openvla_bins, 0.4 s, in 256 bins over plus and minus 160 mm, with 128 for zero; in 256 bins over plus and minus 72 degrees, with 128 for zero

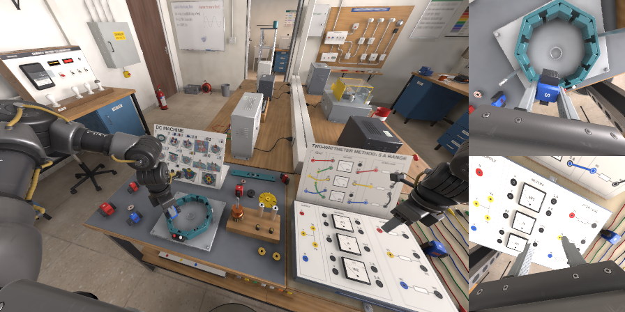R 511 219 501, 0 76 65, 93 -24 29, 56. L -254 213 622, -1 76 65, 64 50 -58, 38. Base. Camera 691, 0 -76 -65

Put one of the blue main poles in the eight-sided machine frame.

171 142 138 127 175 168 130 128 138 136 128 138 137 64 128 128 128
